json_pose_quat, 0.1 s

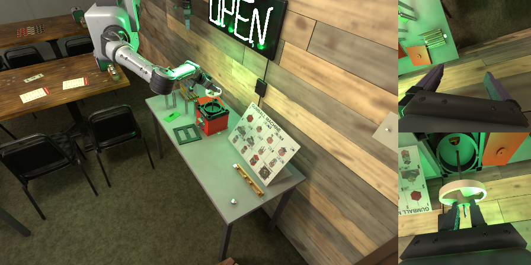R 547 -110 1044, 63 32 -71, -45 89 0, 26. L 395 506 1212, 0 0 -100, 0 100 0, 94. Base. Camera 398 -1336 1854, 3 72 -70, 100 -5 0
{"right": {"position": [0.547, -0.110, 1.044], "rotation": [0.371, -0.216, 0.899, 0.088], "gripper": 0.026}, "left": {"position": [0.395, 0.506, 1.212], "rotation": [0.000, 0.000, 1.000, 0.000], "gripper": 0.094}, "base": [0.000, 0.000, 0.000]}

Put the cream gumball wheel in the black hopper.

{"right": {"position": [0.546, -0.110, 1.033], "gripper": 0.000}}
